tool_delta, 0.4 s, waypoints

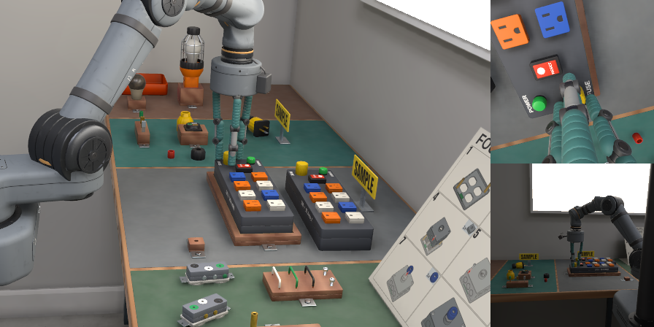R 8 535 1502, 0 100 1, -77 0 -64, 32. Base. Camera 1425, 3 34 94, 100 -7 0

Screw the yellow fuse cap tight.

R500500496499500500500 B500499500
